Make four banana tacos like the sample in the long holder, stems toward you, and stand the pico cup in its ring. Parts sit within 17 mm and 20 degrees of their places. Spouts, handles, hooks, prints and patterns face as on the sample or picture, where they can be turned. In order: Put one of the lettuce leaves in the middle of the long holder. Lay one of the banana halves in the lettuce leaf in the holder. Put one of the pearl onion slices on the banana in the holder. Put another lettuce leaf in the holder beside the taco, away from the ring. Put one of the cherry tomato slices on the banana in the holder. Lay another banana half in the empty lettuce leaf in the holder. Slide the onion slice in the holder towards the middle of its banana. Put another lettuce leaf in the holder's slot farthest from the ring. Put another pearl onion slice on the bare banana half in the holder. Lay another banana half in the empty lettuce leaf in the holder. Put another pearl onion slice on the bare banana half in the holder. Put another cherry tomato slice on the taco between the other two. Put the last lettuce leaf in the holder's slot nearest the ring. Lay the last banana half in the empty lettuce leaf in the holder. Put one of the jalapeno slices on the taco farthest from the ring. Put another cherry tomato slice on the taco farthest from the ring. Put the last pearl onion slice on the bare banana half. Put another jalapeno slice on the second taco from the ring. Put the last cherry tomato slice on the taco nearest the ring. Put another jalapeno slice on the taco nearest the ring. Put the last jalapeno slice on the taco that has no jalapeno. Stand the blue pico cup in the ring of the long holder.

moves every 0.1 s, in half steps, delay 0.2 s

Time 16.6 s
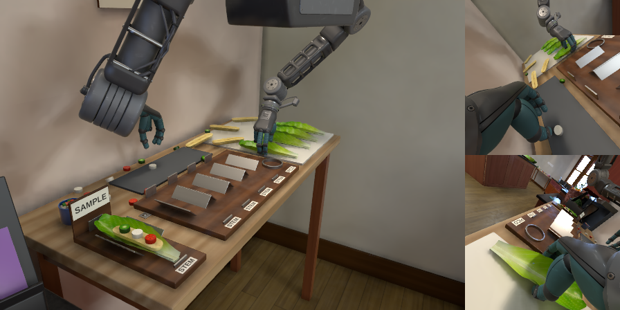C523 R533618551500600500455500410038t515518624i523572625m506571625r490541560e601505578 L438600516500600500448500414030t515476624i524431625m507431625r490459566e445544411

R499498498
R499494498i500498500m500497500
R500484500t500503500
R500472500t500501500r500499501
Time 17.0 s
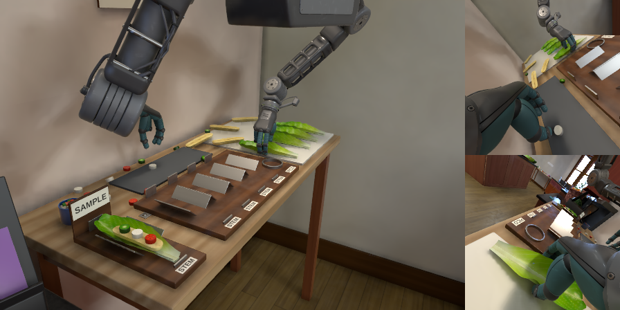C523 R533618550500600500455500410035t515520624i523570625m506569625r490542559e601505578 L438600516500600500448500414030t515476624i524431625m507431625r490459566e445544411

R501448502m500498500r500499502
R499426498r500499503
R492414486t500501500m500499500r500500503
R481416467i500501500
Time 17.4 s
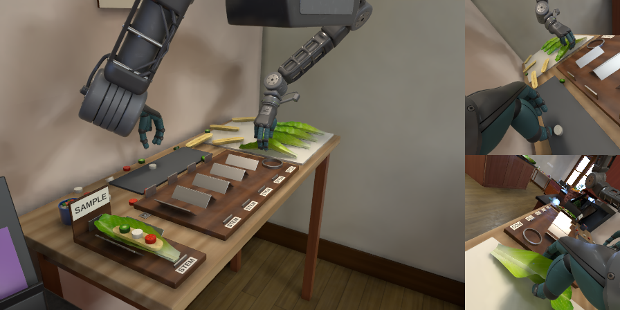C523 R533610550500600500455500410033t515520624i523569625m506568625r490541560e604498580 L438600516500600500448500414030t515476624i524431625m507431625r490459566e445544411

R464440439t500501500r500500502
R452470421500502500500
R443490411498504501500t500501500e470552500
R444496409498506501500r500500501
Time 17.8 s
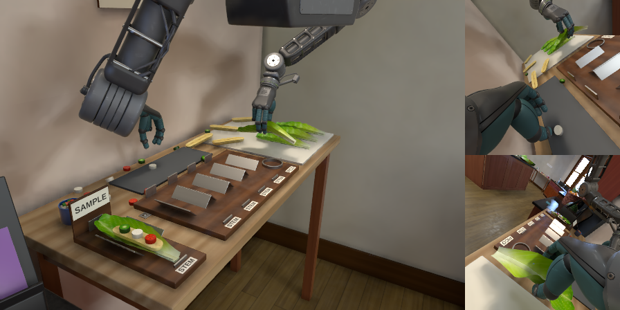C523 R528596542500600500455500411034t515519624i523569625m506568625r490541563e604496580 L438600516500600500448500414030t515476624i524431625m507431625r490459566e445544411

R445498411
R444500409500504500500t500501500
R442500410500504500500
R444500409500506500500
